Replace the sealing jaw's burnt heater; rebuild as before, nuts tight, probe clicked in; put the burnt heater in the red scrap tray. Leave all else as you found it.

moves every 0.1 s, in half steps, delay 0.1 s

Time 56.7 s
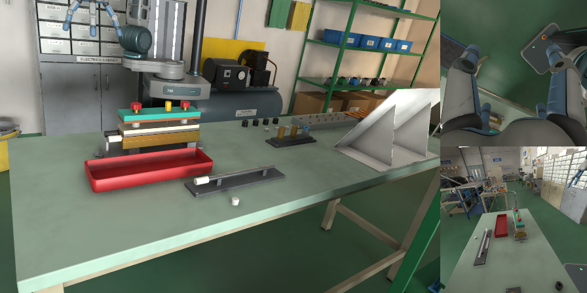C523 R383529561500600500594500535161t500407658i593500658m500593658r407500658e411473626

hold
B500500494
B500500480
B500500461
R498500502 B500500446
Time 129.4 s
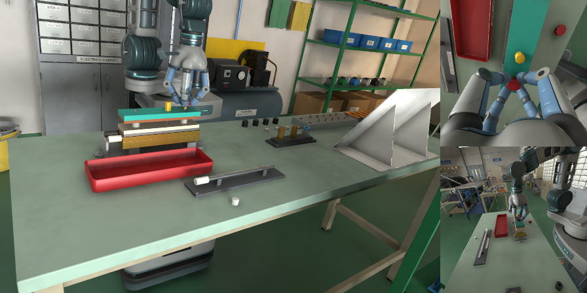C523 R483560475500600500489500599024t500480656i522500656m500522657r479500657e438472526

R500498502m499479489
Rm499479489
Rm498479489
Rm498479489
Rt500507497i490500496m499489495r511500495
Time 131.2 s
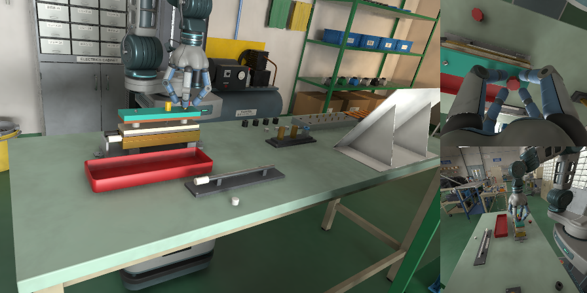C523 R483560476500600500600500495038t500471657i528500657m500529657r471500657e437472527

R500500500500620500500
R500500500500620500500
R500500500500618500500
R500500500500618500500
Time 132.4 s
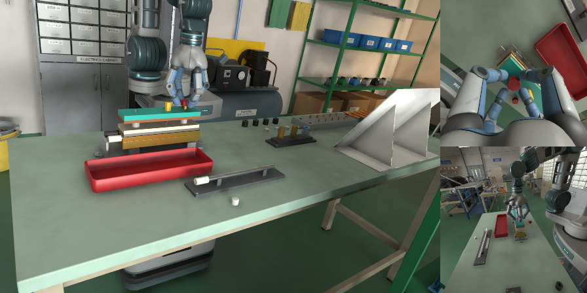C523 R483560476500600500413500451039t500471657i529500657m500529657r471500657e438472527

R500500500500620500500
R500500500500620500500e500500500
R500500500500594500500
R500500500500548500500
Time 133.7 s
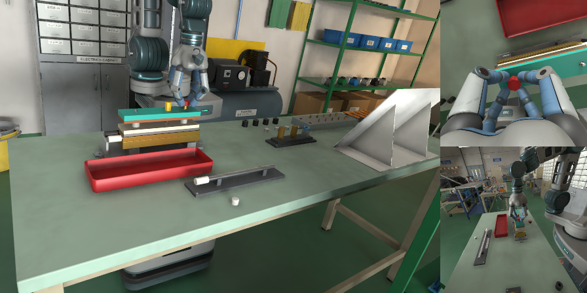C523 R483560476500600500409500542029t500476656i523500656m500524656r477500656e439473528

R500500500500386500500t500499500i501500500m500500501r499500500
R500500500500382500500t500505497i491500496m500491496r508500496
R500500500500380500500t500510495i482500492m500482492r516500492
R500500500500380500500t500514493i478500489m500477488r521500489
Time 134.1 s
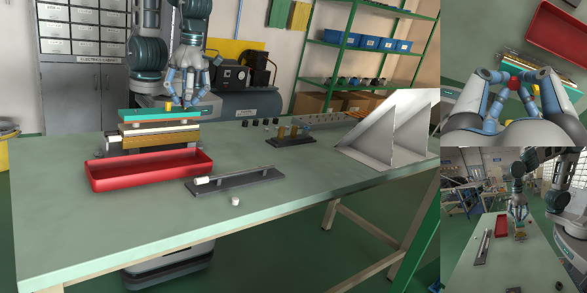C523 R483560476500600500404500471028t500477657i524500657m500524657r477500657e439472528

R500498498500380500500t500512494i480500490m500479489
R500498498500380500500
R500498498500380500500
R500498498500380500500
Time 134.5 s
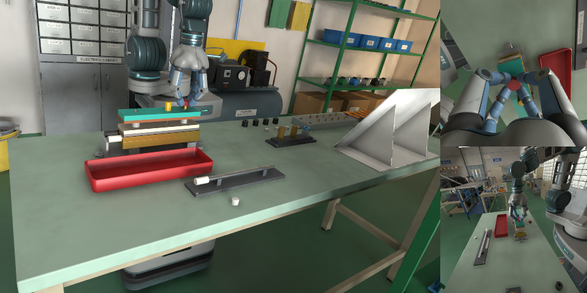C523 R483560476500600500460500408024t500479656i521500656m500522657r479500656e438472527

R502498498500380500500r519500490
R502498498500382500500
R502498498500382500500
R502498498500380500500
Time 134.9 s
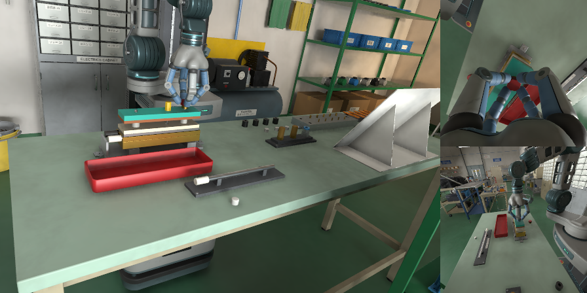C523 R483560476500600500544500410024t500479656i521500656m500522657r479500656e438472527

R502498500500380500500
R502498500500380500500
R502498500500380500500
R502498500500380500500
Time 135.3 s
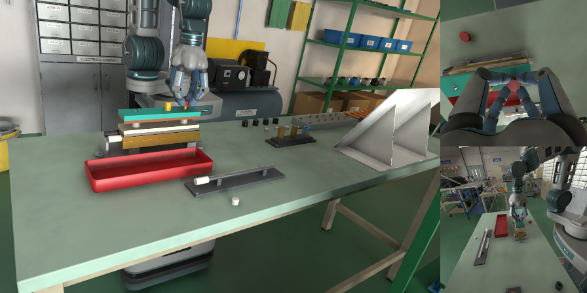C523 R483560476500600500597500474024t500479656i521500656m500522657r479500656e438472527

R502498500500380500500
R502498500500380500500
R502496500500380500500
R502496500500380500500
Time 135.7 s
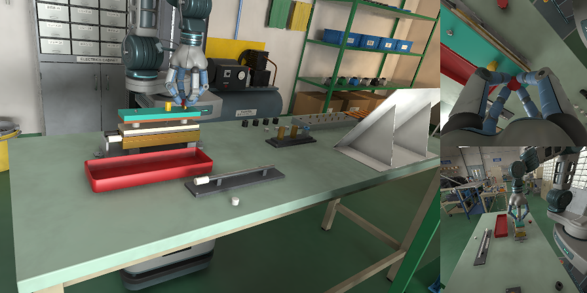C523 R483560476500600500582500557023t500479656i521500656m500522657r479500656e437472527

R502498500500380500500
R500500500500380500500
R498500500500380500500
R500498502500388500500
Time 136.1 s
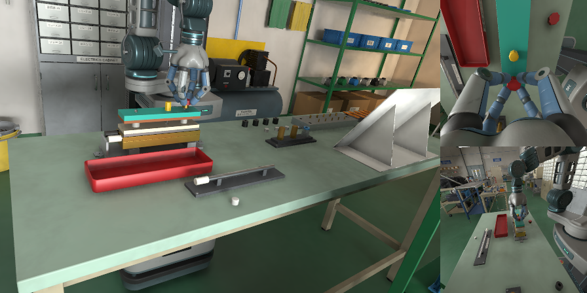C523 R483560476500600500510500599023t500480656i521500656m500522657r479500656e437472527

R500498502500428500500
R500498500500472500500
hold
hold
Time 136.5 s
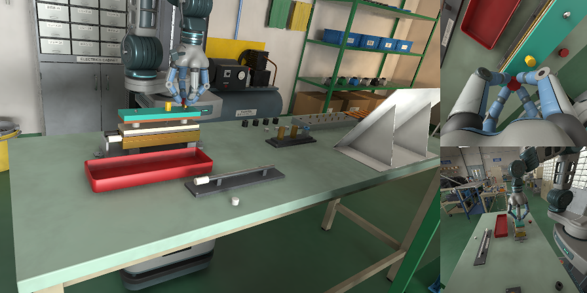C523 R483559476500600500458500591023t500480656i521500656m500522657r479500656e437472527

hold
R497484504500512500500
R494472511500528500500
R491478521500554500500
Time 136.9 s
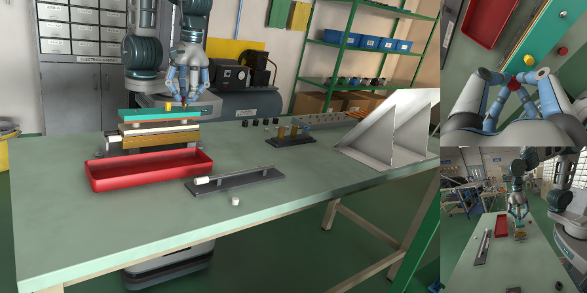C523 R483557476500600500463500593023t500480656i521500656m500522657r479500656e437472527

R488494528500576500500
R483504534500592500500
R482506536500598500500
R482508538500600500500e471500520
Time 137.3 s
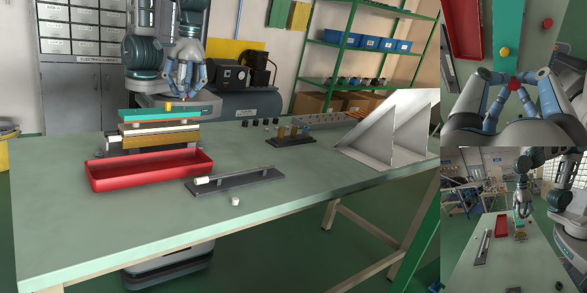C523 R480556482500600500518500598023t500480656i521500656m500522657r479500656e432473532

R482508538502600500500
R480506537502600500500
R482508536500598500500
R485510534500600500500
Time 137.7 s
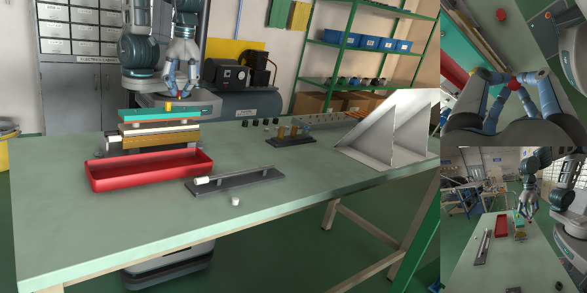C523 R476558490500600500579500562023t500480656i521500656m500522657r479500656e426473537

R482510536502600500500
R485514532502600500500
R486518528500600500500
R486522524500600500500e490494513
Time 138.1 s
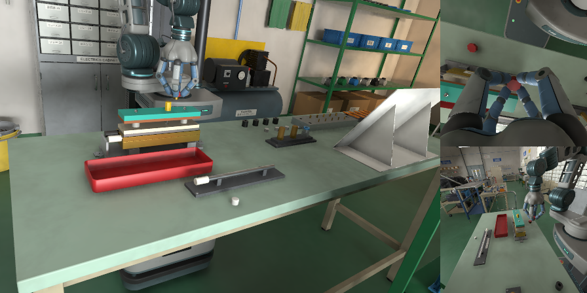C523 R473560497500600500600500495023t500480656i521500656m500522657r479500656e420474541

R489526521502600498500e500490512
R493534519502600498500e510490512
R494540513500598500500e513492506
R497548508500598500500
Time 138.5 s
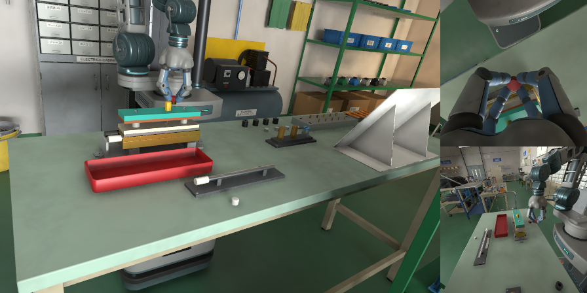C523 R471567501500600500572500430023t500480656i521500656m500522657r479500656e419473543

R498552502500600498500
R500556500500600498500e532498491
R500558502500594500500
R500562502500572500500t500510495i480500489m499480489
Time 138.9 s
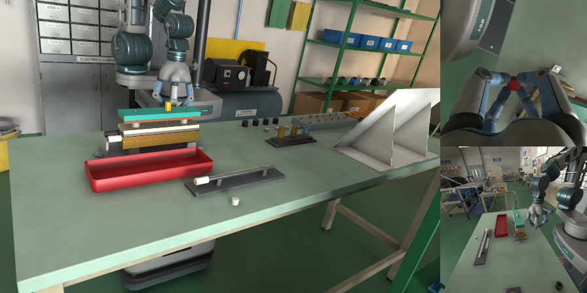C523 R470578502500600500508500400023t500480656i521500656m500522657r479500656e425472541

R500562498500544500500
R498552500498520500500
R500536502498506498500e524508491
R500518500e512506500
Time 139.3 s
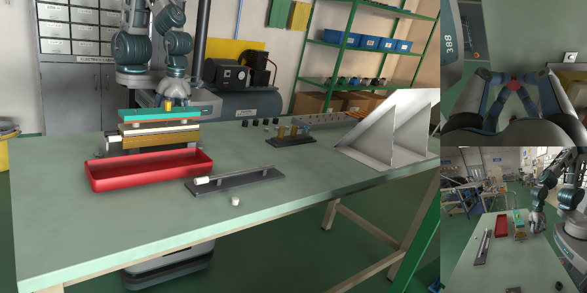C523 R470590502499600500480500402024t500479656i521500656m500522656r479500656e432473536

R500506500e504504503
hold
hold
hold
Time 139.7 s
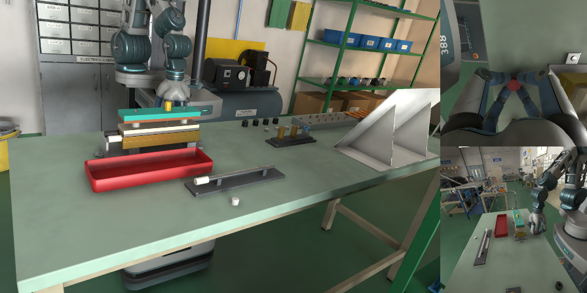C523 R470591502500600500480500402023t500479656i521500656m500522656r479500656e434474536

Rt500505498i490500496m499490496r510500496
Rt500501500i501500500m500501500r501500500
Rt500498500i502500500m500502500r498500500
R500496500t500496500i504500500m500504500r496500500
R500470500t500488500i511500500m500511500r489500500
R500436500t500475501i525500501m500524500r475500501
R500410500t500467501i533500501m500533500r466500501
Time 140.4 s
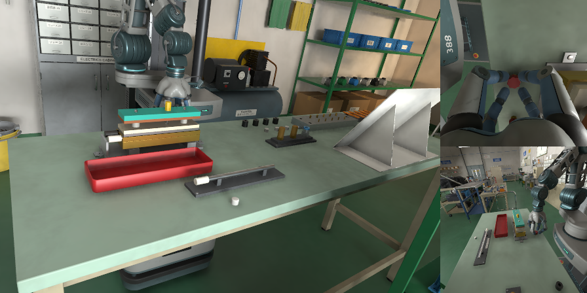C523 R470587502500600500480500402039t500471656i529500656m500529657r472500656e432474537

R500398500t500473501i528500501m500527500r472500501
R501394496i517500500m500517500
R498396488
R496414461r497500500
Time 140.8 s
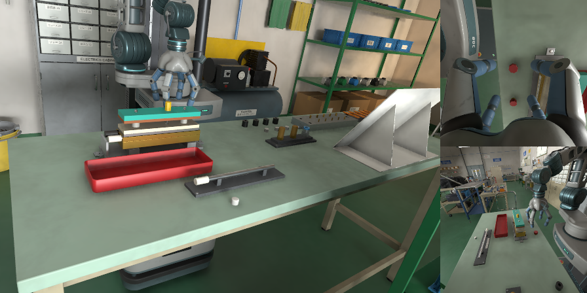C523 R470566501501600499480500402099t500440657i559500658m500559657r442500658e422472546

R496436431
R494466406
R494488396
R492500392500500502500
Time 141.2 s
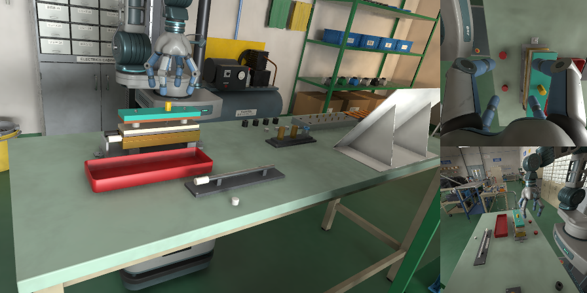C523 R469555487501600500480500402101t500440657i560500658m500560657r440500658e424472543

R492508394
R495536416
R497566443
R498584471
